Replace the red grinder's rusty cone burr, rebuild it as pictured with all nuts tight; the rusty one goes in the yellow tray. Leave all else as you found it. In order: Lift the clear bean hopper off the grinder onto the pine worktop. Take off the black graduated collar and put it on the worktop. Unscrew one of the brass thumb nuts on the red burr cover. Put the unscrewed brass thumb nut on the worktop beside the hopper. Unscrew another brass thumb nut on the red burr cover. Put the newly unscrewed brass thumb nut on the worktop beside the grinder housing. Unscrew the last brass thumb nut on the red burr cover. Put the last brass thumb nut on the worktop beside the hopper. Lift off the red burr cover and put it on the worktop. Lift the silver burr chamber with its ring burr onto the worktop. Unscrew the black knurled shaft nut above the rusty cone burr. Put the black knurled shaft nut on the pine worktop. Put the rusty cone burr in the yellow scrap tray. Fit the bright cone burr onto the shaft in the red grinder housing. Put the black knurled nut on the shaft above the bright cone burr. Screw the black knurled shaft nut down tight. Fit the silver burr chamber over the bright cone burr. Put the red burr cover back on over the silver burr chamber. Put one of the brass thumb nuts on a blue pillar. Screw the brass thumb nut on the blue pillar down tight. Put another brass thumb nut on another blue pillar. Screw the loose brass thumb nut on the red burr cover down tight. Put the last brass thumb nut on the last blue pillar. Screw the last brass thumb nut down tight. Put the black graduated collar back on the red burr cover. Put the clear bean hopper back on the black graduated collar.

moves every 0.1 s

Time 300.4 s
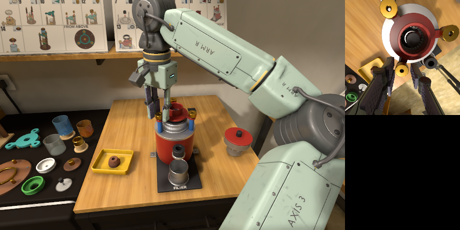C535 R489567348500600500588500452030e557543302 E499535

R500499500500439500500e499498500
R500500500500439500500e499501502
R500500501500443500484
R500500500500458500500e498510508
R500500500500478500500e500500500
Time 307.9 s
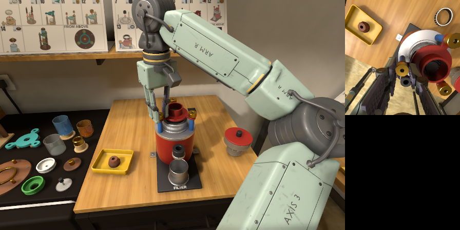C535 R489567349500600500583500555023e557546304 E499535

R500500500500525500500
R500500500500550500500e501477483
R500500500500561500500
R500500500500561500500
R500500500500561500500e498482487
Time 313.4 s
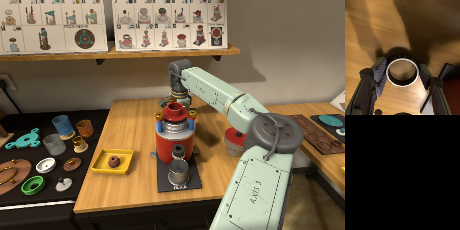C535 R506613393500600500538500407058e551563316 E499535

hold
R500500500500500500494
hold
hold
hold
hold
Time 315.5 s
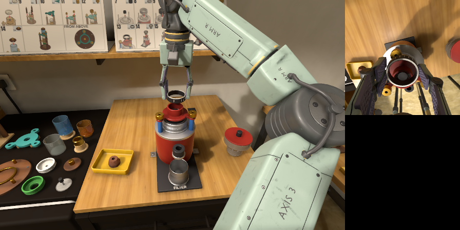C535 R502559366500600501599500485058e553540304 E499535

R496504472499489500500
R498502486499495501500
hold
hold
hold
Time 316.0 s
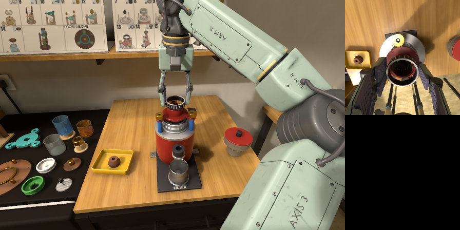C535 R501560358500600500600500495058e557541300 E499535

hold
hold
R500503500
R500505500500500499500
R500506500
R499506500
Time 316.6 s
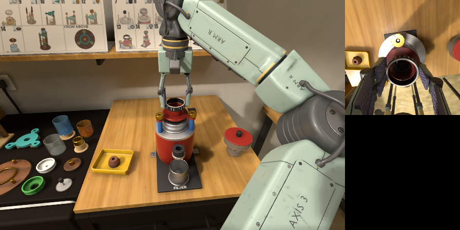C535 R501562358501600500600499495058e557541301 E499535

R500504500
hold
hold
hold
R500505500
R500509500
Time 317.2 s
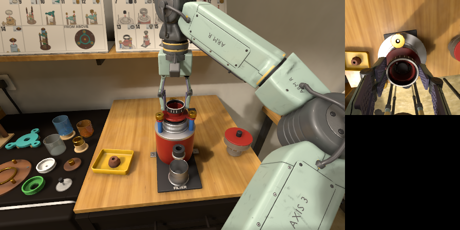C535 R501564358500600500600500495058e558542301 E499535

R500511500
R500510500
R500506500
hold
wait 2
R500501500500500500510
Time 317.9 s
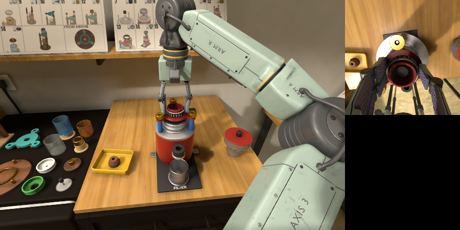C535 R501567358500600500600500495058e559544301 E499535

hold
hold
hold
hold
hold
R500491500
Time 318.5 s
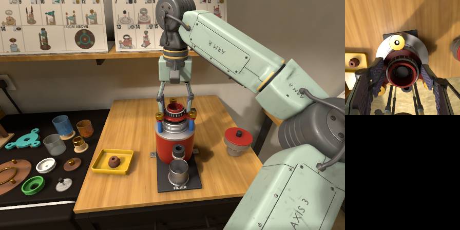C535 R501568358500600500600500495068e559545301 E499535

R500483500
R504480500
R511482500501501500540
R526489500502502500540e510495485
R539497500503503500540e518500478
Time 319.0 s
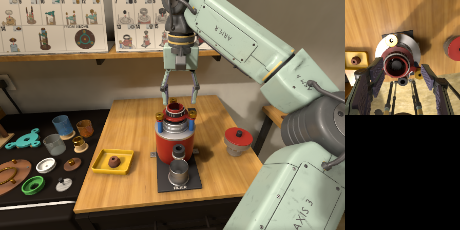C535 R506559358500600502600500494071e559541298 E499535

R549500500504504500540e522503474
R552501500504504499540e521497467
R555501499504504499534e520497466
R554503499504504499500e519504471
R552510500505505499500e519511475
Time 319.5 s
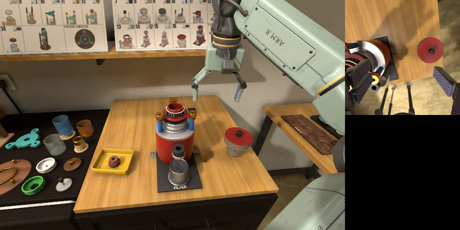C535 R531559358501600508599500487108e570541282 E499535

R549518501505505499500
R543529500505505499500
R534538500505504499500
R524545500505504499500e516519475
R514544500504504499500e511510476
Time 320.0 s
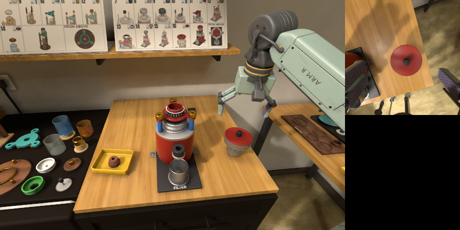C535 R554576358504598518598500478120e580552269 E499535

R507535499502503499500e507508484
R503524500502502499500
R501512500
hold
R499500500
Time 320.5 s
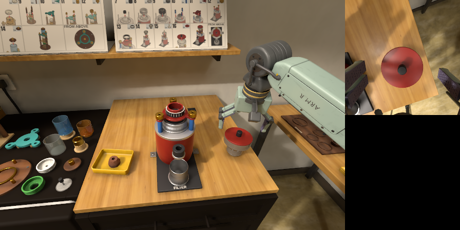C535 R556588358506598520597500475120e582556264 E499535

hold
hold
hold
R500508500500500500492
R500517500
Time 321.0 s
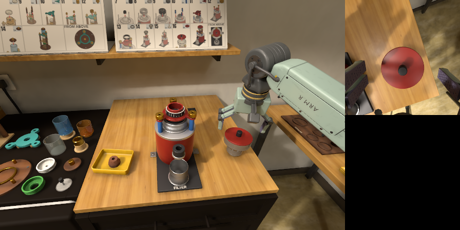C535 R556590358506598520597500475118e582556265 E499535

R501524499
R500526499
R500524499
R500520500
R500511500
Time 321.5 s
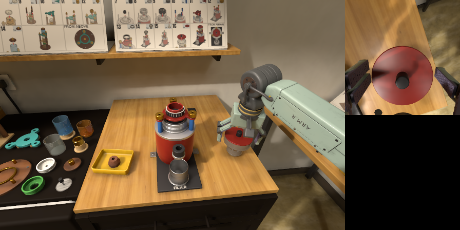C535 R556602357506598520597500475112e584562263 E499535

R500504500
hold
R500500500499499501475
hold
R500500500500500500500
hold
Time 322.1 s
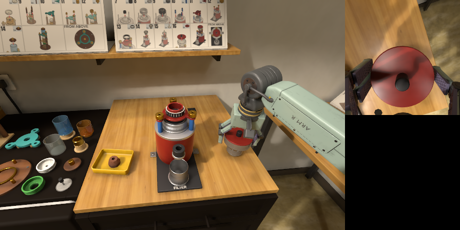C535 R556602358505598520597500476097e584563263 E499535

hold
hold
hold
R500500500500500500494
hold
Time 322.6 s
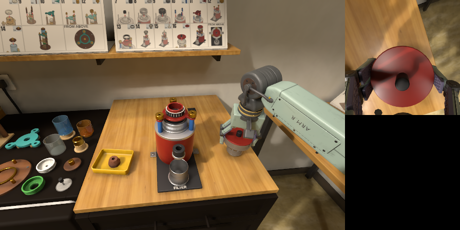C535 R556602357505598520597500475091e584563263 E499535

hold
hold
hold
R500490500
R500478500500499500500
R500462500500497500500
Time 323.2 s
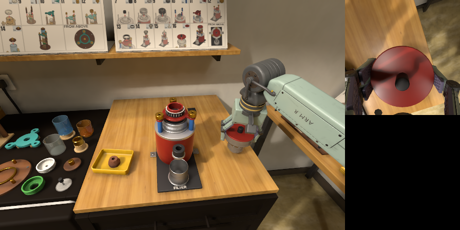C535 R556596357505598520597500477091e584561263 E499535

R499451500500496500500
R497443500500495500500
R494443500500494500500
R487445500500494500500
R480448500500494499500
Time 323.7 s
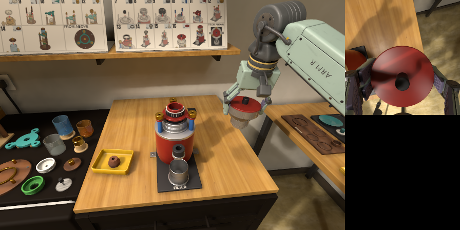C535 R552567357502598520599501486091e578548268 E499535

R470454500500493499500
R461459500500492500500
R454470499500493500500
R449478499500493500500
R446487500500493500500e482484517
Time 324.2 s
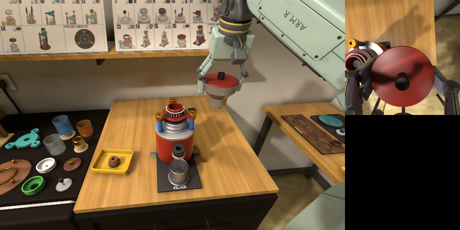C535 R529549357500598520600500500091e569536277 E499535

R444493500500494500500
R444498499500494501500
R447499499500494501500
R458501500500496501500e486499521
R474502500500498500500e492507520
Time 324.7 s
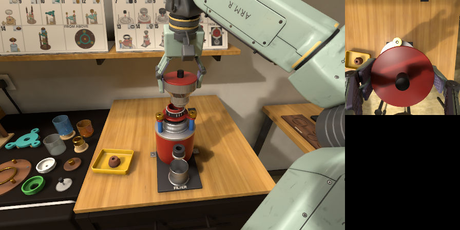C535 R503549357498598520600500509091e560531287 E499535

R488501500e497508513
hold
hold
R500502499
R499504500501499501500
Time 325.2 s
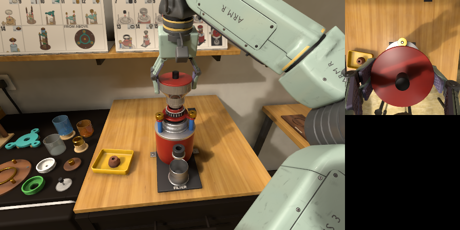C535 R501549357498598520600500510091e559533290 E499535

R500505500
R500505500500500500500
hold
R500501500
hold
hold
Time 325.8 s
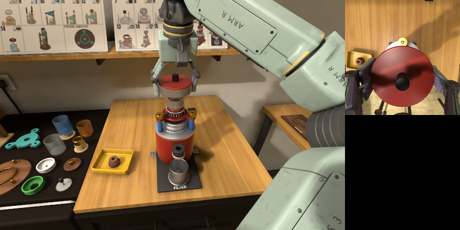C535 R501551357498598521599500510091e560534290 E499535

R500504500
R500507500
R500506500
hold
hold
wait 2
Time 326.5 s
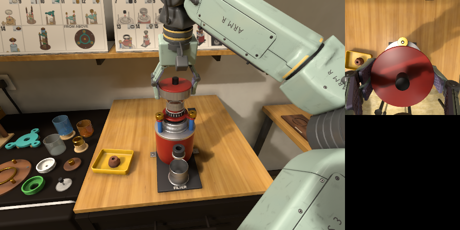C535 R501553357498598521599500510091e561535290 E499535

R500500500500500500529
hold
hold
hold
hold
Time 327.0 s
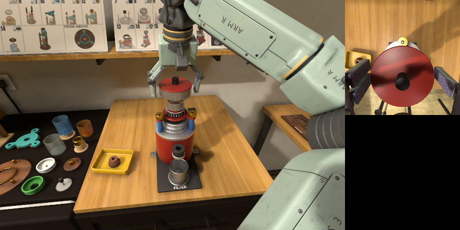C535 R501553357498598521599500510112e561535290 E499535

hold
hold
hold
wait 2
R501500492
R502500482
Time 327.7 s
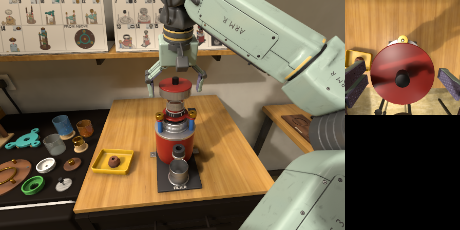C535 R501553355498598521599500510120e562535290 E499535

R504499469
R505499459
R505499452
R505498449e517502470
R505498451e514502471
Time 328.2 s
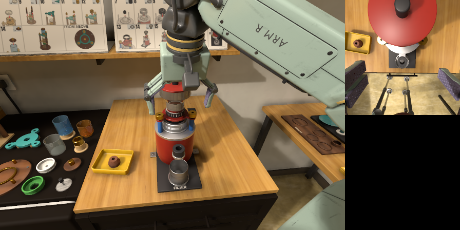C535 R503553332498598522599500510120e570537277 E499535

R504499454e512503474
R503500465
R502499477
R501500489
hold
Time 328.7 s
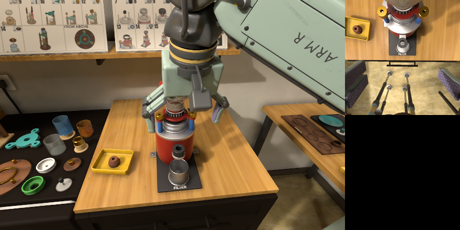C535 R504552318498598521599500510120e574539268 E499535

hold
hold
hold
hold
hold
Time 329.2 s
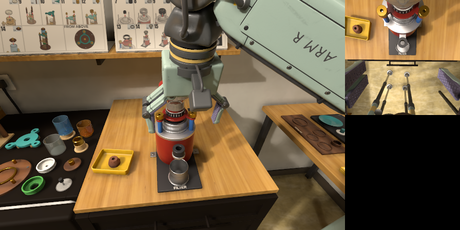C535 R504553319498598521599500510120e574539268 E499535

hold
hold
hold
hold
hold
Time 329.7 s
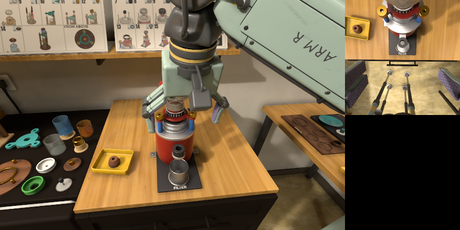C535 R504553319498598521599500510120e574539268 E499535

done
